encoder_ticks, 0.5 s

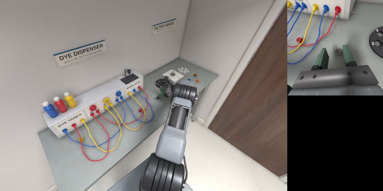R joints 58 69 59 61 69 57, 504 -426 73, 70 42 -58, 52 -85 2, 42. Torso joints 515. Base. Camera 5 116 747, 57 -43 -70, -60 -80 0
2710,2832,2716,2742,2829,2697,42,515,0,0,2048

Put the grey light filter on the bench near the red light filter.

2720,2878,2625,2659,2865,2734,42,515,0,0,2048
